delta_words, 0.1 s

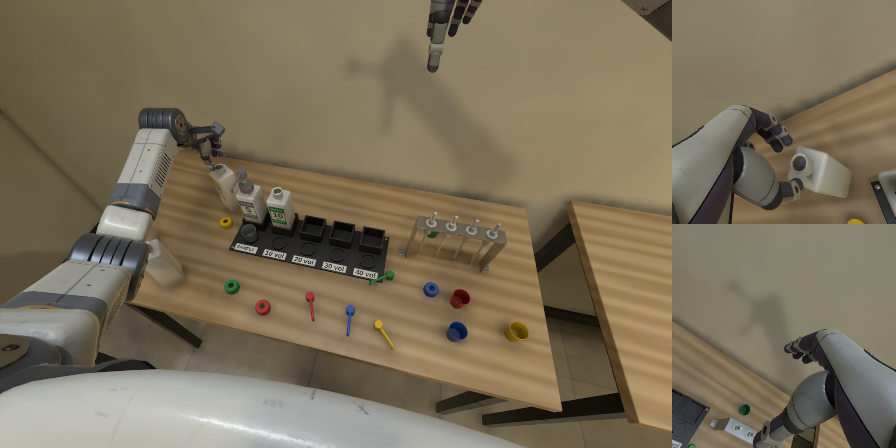R 150 199 482, 0 100 0, 22 0 98, 96, tips 15 -12 123, 21 106 124, 4 106 125, -13 107 122, -28 104 102. L -348 572 646, 0 100 2, 0 2 -100, 41, tips 15 -19 124, 24 -75 126, 6 -74 125, -10 -40 66, -21 -39 60. Base. Head 12 54. Camera 773, 0 81 59, 100 0 0

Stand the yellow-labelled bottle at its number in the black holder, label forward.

R right 1 down 1 away 1 L right 1 down 4 away 1 tipaway 0t500500500i500500500m500500500r500500500l500500500
